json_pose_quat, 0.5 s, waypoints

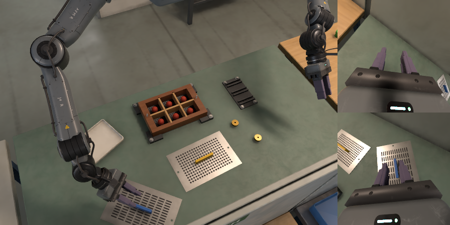R 605 -441 103, 51 52 -69, 71 -70 0, 30. L 564 349 208, 77 -4 -64, 25 -90 35, 42. Base. Camera 924 -453 1087, -50 22 -84, 41 91 0
{"right": {"position": [0.605, -0.441, 0.103], "rotation": [0.154, -0.846, -0.355, -0.365], "gripper": 0.030}, "left": {"position": [0.564, 0.349, 0.208], "rotation": [0.109, 0.885, 0.192, 0.409], "gripper": 0.042}, "base": [0.000, 0.000, 0.000]}

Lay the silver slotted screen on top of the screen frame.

{"right": {"position": [0.619, -0.427, 0.028]}}
